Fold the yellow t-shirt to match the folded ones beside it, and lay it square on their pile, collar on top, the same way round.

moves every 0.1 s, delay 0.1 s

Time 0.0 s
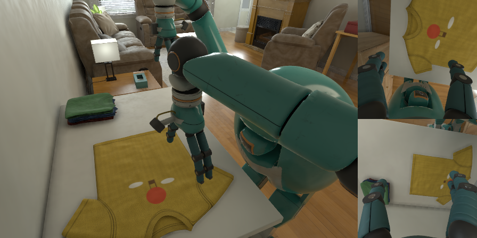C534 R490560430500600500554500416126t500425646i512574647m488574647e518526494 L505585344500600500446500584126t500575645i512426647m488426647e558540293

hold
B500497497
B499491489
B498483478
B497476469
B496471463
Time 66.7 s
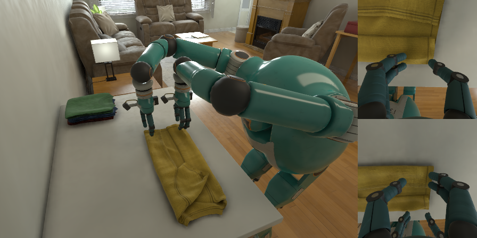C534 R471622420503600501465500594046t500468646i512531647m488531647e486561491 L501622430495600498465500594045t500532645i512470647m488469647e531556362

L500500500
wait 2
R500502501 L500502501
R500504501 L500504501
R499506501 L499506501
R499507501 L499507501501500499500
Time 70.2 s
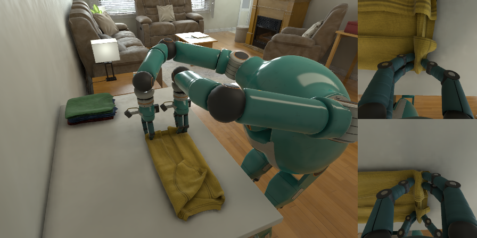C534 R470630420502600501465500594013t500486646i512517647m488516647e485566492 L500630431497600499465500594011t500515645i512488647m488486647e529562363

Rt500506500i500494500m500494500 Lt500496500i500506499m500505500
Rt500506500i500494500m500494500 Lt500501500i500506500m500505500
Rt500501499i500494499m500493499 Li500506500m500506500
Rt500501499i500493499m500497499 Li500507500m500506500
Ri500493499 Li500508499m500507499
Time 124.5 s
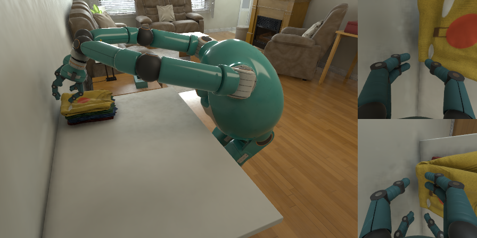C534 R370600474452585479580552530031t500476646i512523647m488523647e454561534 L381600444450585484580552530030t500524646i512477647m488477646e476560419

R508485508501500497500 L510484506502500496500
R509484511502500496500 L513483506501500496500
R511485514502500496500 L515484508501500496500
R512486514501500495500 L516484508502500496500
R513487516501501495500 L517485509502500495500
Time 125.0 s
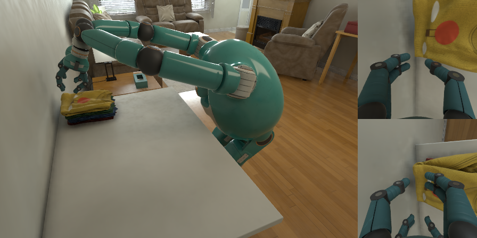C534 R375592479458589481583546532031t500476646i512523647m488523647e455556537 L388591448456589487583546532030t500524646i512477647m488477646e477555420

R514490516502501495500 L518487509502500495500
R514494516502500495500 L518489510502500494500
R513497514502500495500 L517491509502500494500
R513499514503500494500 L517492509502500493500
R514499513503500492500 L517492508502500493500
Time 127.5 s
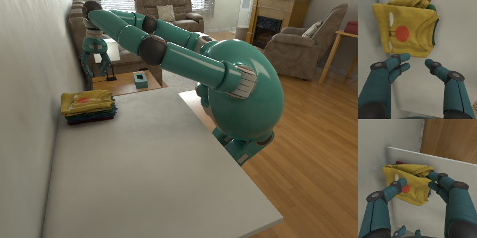C534 R394588501483597482580524556045t500469646i512530647m488530647e457551559 L414581461485599497592515535030t500524646i512477647m488477646e480547421

R499502502496486504500
R499503503496486504500
R499503503495485504500
R499504503495485504500
R499504502496485504500
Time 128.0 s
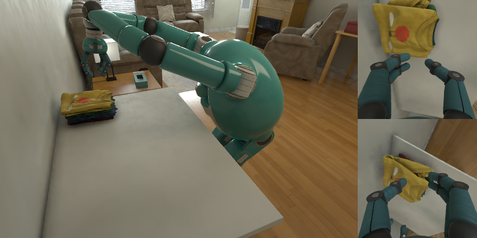C534 R394590502483594469560535572045t500469646i512530647m488531647e458555566 L414581461485599497592515535030t500524646i512477647m488477646e480547421

R499504503496484504500
R499504502495484504500
R499505502495484504500
R499506502495484504500
R499506502495484504500
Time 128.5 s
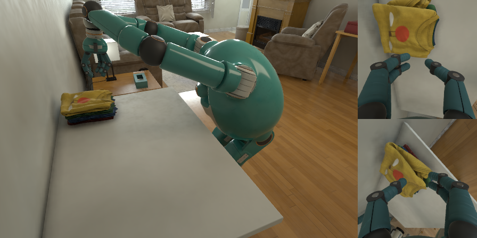C534 R393592503487589457534545583045t500469646i512530647m488531647e458559571 L414581461485599497592515535030t500524646i512477647m488477646e480547421

R499506502496483504500
R500506501496483504500
R500507501495483505500
R499507501495484505500
R499507501495484504500
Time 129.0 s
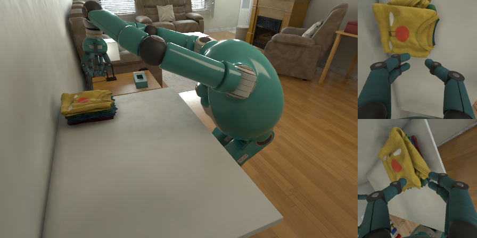C534 R393595503494584446503554584045t500469646i512530647m488531647e458565573 L414581461485599497592515535030t500524646i512477647m488477646e480547421

R499507500495484504500
R500508501495484504500
R500507501496485504500
R500508500497488502500
R499509499497492501500
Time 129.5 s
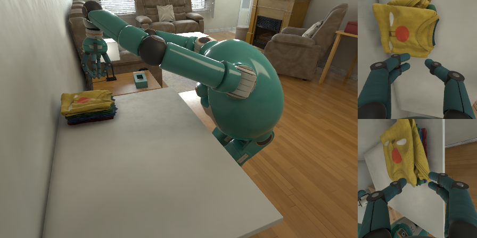C534 R393599504505579439475560576045t500469646i512530647m488531647e456570570 L414581461485599497592515535030t500524646i512477647m488477646e480547421

R500511499497495500500
R500512500498496499500
R500512500498496499500
R500513499498496499500
R500514499498497499500
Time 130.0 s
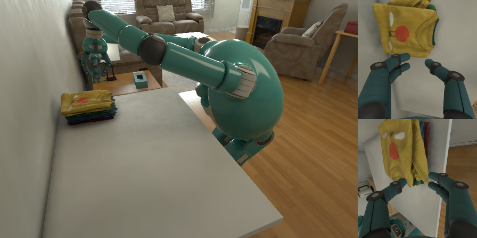C534 R393605503512576436469564570045t500469646i512530647m488531647e455574567 L414581461485599497592515535030t500524646i512477647m488477646e480547421

R501514499498497499500
R501513499498497499500
R501512499498497500500
R500512499498497500500
R500510499499497499500
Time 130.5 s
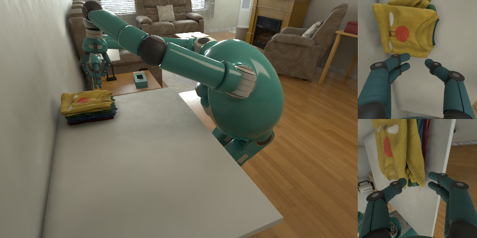C534 R393612503516573434465567566045t500469646i512530647m488531647e454579565 L414581461485599497592515535030t500524646i512477647m488477646e480547421

R500506499
R500502499500500500500
hold
hold
R501502500
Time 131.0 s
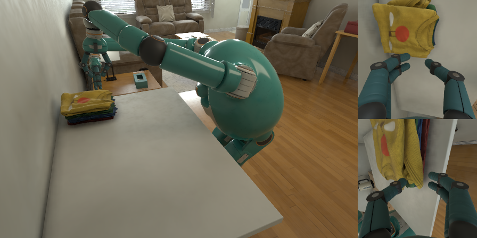C534 R394614502518573434465568565045t500469646i512530647m488531647e453580564 L414581461485599497592515535030t500524646i512477647m488477646e480547421

R502504499
R503505498
R504504497
R504504497
R504504496
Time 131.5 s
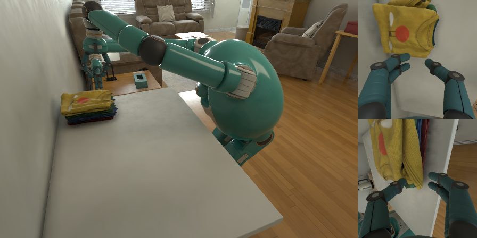C534 R395616501518573434465568565045t500469646i512530647m488531647e454581566 L414581461485599497592515535030t500524646i512477647m488477646e480547421

R504503495
R503502495
R503501495
R504500494
R504499493
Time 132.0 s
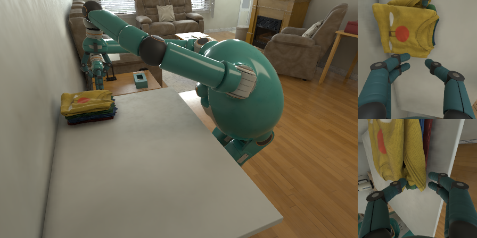C534 R397617499518573434465568565045t500469646i512530647m488531647e454583567 L414581461485599497592515535030t500524646i512477647m488477646e480547421

R503499493
R503499493
R503498493
R503497493
R503496494
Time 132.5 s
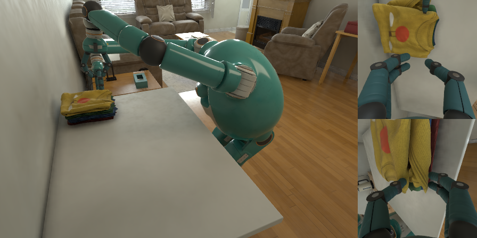C534 R399617495518573434465568565045t500469646i512530647m488531647e454583567 L414581461485599497592515535030t500524646i512477647m488477646e480547421

R502494495
R502493496
R503493495
R502493495
R502493495
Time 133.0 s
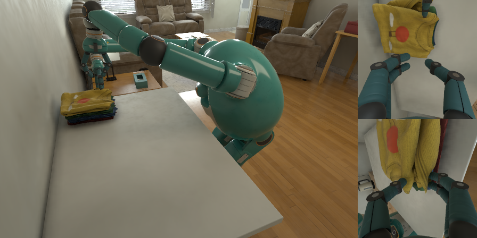C534 R400613492518573434465568565045t500469646i512531647m488531647e454581567 L414581461485599497592515535030t500524646i512477647m488477646e480547421

R503494494
R503495494
R502496494
R502498494
R503499493
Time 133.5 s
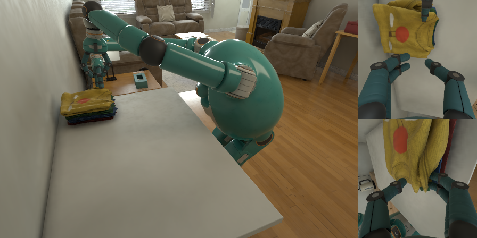C534 R401611489518573434465568565045t500469646i512531647m488531647e454580566 L414581461485599497592515535030t500524646i512477647m488477646e480547421

R503499493
R502499494e500496499
R502500494
R502500495
R502500495
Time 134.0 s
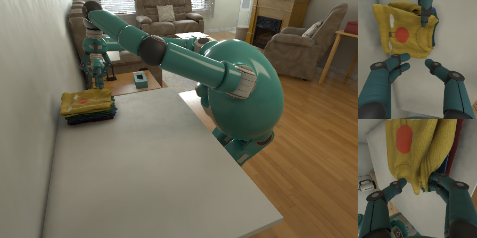C534 R403610486518573434465568565045t500469646i512531647m488531647e454579565 L414581461485599497592515535030t500524646i512477647m488477646e480547421

R502500495
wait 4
R500500500
hold
R499500502
R498500504
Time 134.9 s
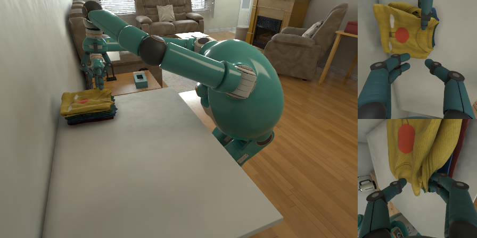C534 R403610484518573434465568565045t500469646i512531647m488531647e454579564 L414581461485599497592515535030t500524646i512477647m488477646e480547421

R498500506
R498500507
R497499508
R496499509
R496499509
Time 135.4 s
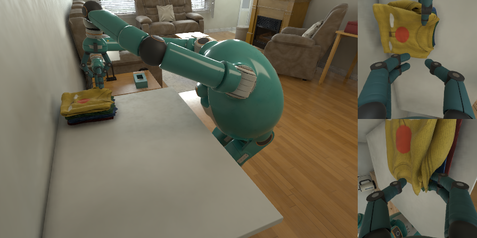C534 R402610487518573434465568565045t500469646i512531647m488531647e454579565 L414581461485599497592515535030t500524646i512477647m488477646e480547421

R496499510
R496499510
R495499510
R495499510
R495498510
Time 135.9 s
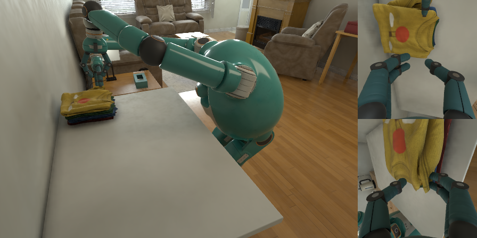C534 R400610493518573434465568565045t500469646i512531647m488531647e454579566 L414581461485599497592515535030t500524646i512477647m488477646e480547421

R496498510
R496498509
R496498509
R496498508
R496498507
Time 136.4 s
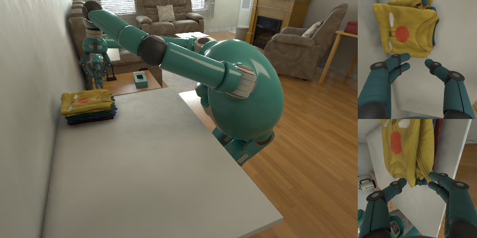C534 R398609498518573434465568565045t500469646i512531647m488531647e454578567 L414581461485599497592515535030t500524646i512477647m488477646e480547421

R497499506
R498499506
R498499504
hold
hold
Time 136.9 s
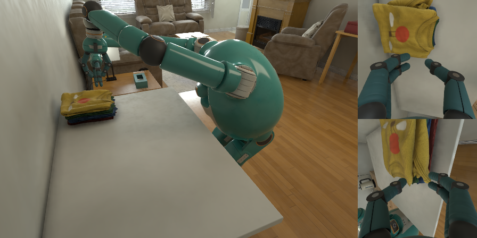C534 R396608501518573434465568565045t500469646i512531647m488531647e454577566 L414581461485599497592515535030t500524646i512477647m488477646e480547421

R500499500t500502500i500498500m500498500 L502500501500501501500
R499497500501500501500t500505500i500495500m500494500 L505500503499501503500
R498496499t500505500i500495500 L507501504498500504500
R498496498502500501500t500505500i500495500m500495500 L508501504498500504500
R499497498502500501500t500505499i500496499m500496499 L508501504498501505500e504495489
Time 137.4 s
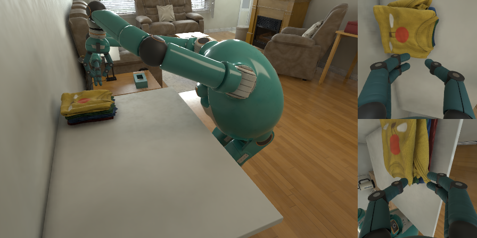C534 R395607501517573434464567565037t500473646i512527647m488526647e454576565 L415581462481598496592519534030t500524646i512477647m488477646e480547418

R499497499502500501500t500502500i500498500m500498500 L509502505498501506500e505494488
R498496499502501502500 L510503505498501506500
R497495498503501502500 L511504506498501506500
R497496497503500502500 L511505506497501506500
R498496496503500501500 L511506506497501507500
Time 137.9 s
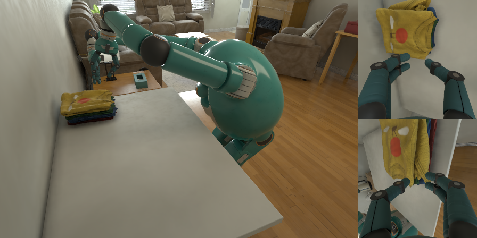C534 R394605500515577437463563568031t500476646i512524647m488523647e454574564 L420582464471595492590530532030t500524646i512477647m488477646e482545412

R497496497503500501500 L511507507497502507500
R497496497503501502500 L512507507497502508500
R497497497503501502500 L512508507497501508500
R497497497503501502500 L511508507497501508500
R497497496503500502500 L511509508496502508500
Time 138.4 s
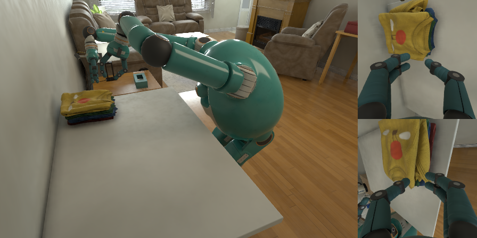C534 R393603499512580442462558572031t500476646i512524647m488523647e453571560 L426586468457589487585545528030t500524646i512477647m488477646e484544409

R496498496503500502500 L511511508496503509500
R496499496503500502500 L510514512496504510500
R497498495503501502500 L508516516496505511500
R497499495505501503500 L505519520495505511500
R496500495506501504500 L503521522495505511500
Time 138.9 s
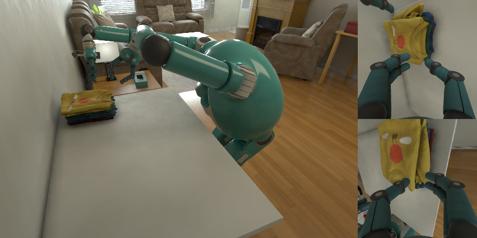C534 R391602496509584446460552575031t500476646i512524647m488523647e453569556 L431592474441579484577561519030t500524646i512477647m488477646e483544411

R497500494506501504500 L501522523495505510500
R497500493506502504500 L499521523495505510500
R498501492506502504500 L497519521496506511500
R498501492506501504500 L496518519496505511500
R498500492506501504500 L494515517496504509500
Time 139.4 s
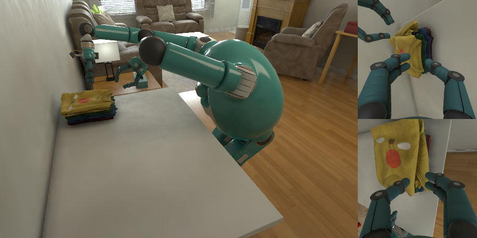C534 R389602493501590456459541582031t500476646i512524647m488523647e453566553 L430603486425564484564577505030t500524646i512477647m488477646e479548423

R498501492506501504500 L493513515496503507500
R498502492506501504500 L493512514496502505500
R498502491505501504500 L493511513497501505500
R498502492505501503500 L493509513497501505500
R499502493505501503500 L493508512497501505500
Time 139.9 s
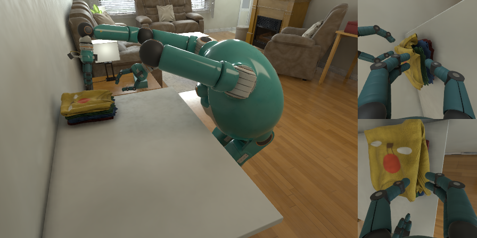C534 R388603489494594466458528586031t500476646i512524647m488523647e453564548 L426610494416552483553585497030t500524646i512477647m488477646e477553434

R499502493505501503500 L493507512497502504500
R499502493504501503500 L493506511497502504500
R499502493504501503500 L494505510498501504500
R499502494504501502500 L495505509498501503500
R499502495503501502500 L495504508498501503500
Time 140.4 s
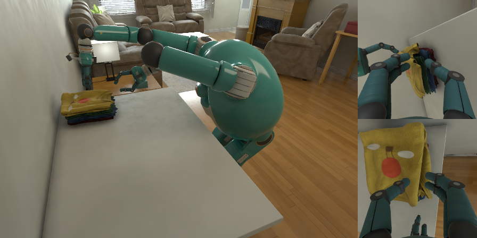C534 R387604485488596474459519589031t500476646i512524647m488523647e453563544 L423613500412544482546588491030t500524646i512477647m488477646e477557443

R499502496 L496503507
R500501497501500501500 L498502504499500501500
hold
L500500500
hold
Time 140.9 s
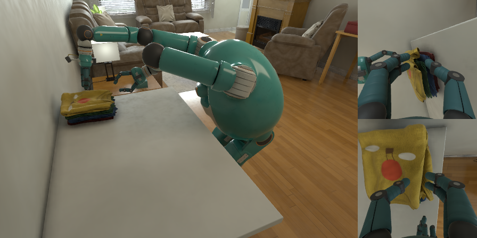C534 R387605483486596478459515590031t500476646i512524647m488523647e453563541 L421615503411541482543589488030t500524646i512477647m488477646e477559446

hold
R500502500
R500503500
R500505500
R500506500
R500507499
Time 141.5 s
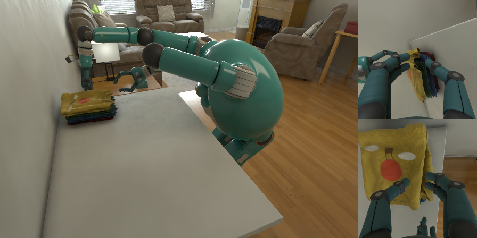C534 R387606483486596478459515590031t500476646i512524647m488523647e453563542 L421615503411541482543589488030t500524646i512477647m488477646e477559446

R501507499
R501507499
R500507500
R500507499
R500507499
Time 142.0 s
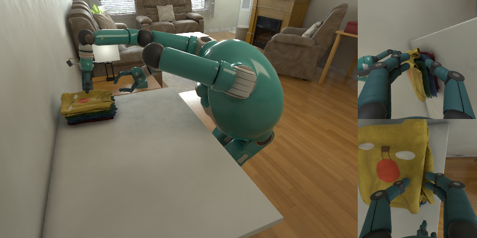C534 R387610483486596478459515590031t500476646i512524647m488523647e452565542 L421615503411541482543589488030t500524646i512477646m488477646e477559446

R501507499
R501506499
R500505500
R500504500
hold
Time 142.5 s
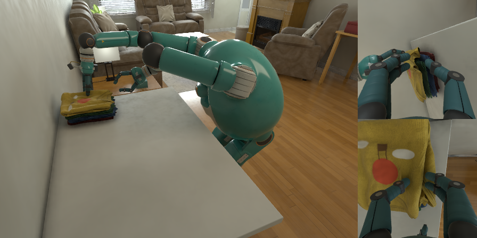C534 R387613483486596478459515590031t500476646i512524647m488523647e452567543 L421615503411541482543589488030t500524646i512477647m488477646e477559446

hold
hold
Rt500505500i500495500m500494500
hold
Rt500505500i500495500m500494500
Rt500505500i500495500m500494500
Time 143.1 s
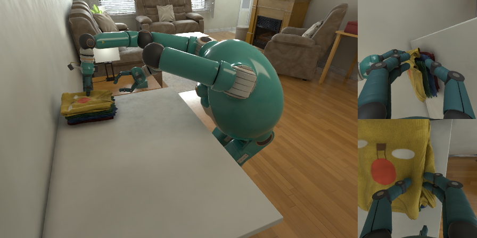C534 R387614483486596478459515590023t500480646i512520647m488519647e452567543 L421615503411541482543589488030t500524646i512477647m488477646e477559446

Rt500505500i500495500m500494500
Rt500505500i500495500m500494500
Rt500505500i500495500m500494500
Rt500505500i500494500m500494500
Rt500505500i500494500m500494500
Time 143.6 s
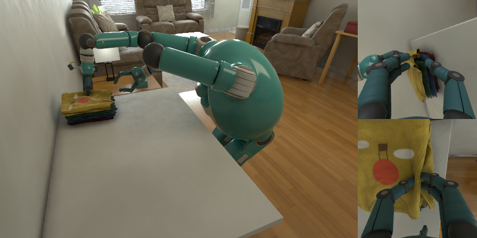C534 R387614483486596478459515590009t500486646i512514647m488511647e452567543 L421615503411541482543589488030t500524646i512477647m488477646e477559446

Rt500506500i500494500m500493500
Rt500506499i500494499m500493499
Rt500507499i500493499m500492499
Rt500502499i500493499
Ri500493499m500496498
